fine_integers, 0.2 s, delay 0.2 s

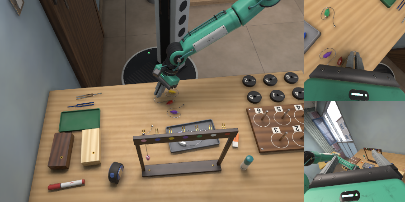R 489 131 1429, -15 99 -7, 97 13 -22, 110. L 400 425 851, 47 -6 -88, -10 -99 1, 6. Camera 818 902 1770, -34 -43 -84, -73 68 -5
48946,13133,142881,-12571,-11784,-9044,11000,39952,42486,85114,30116,-1535,7543,630

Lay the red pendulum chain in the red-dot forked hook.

48860,13109,142915,-12557,-11790,-9062,11000,38194,46131,94158,30103,-1558,7532,407
